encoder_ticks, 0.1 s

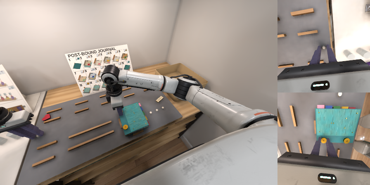R joints 66 14 -71 90 -114 101 165, 456 -29 57, 1 1 -100, -100 10 -1, 24. L joints 71 62 -81 85 -98 82 -154, 487 407 30, 0 0 -100, -6 100 0, 25. Torso joints 358. Base. Camera 145 -28 527, 64 -24 -73, -35 -94 0
2798,2213,1238,3070,750,3196,3921,24,2861,2750,1129,3011,936,2982,295,25,358,0,0,2048

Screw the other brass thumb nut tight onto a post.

2798,2213,1238,3070,750,3196,3920,15,2858,2750,1128,3011,933,2977,295,25,358,0,0,2048
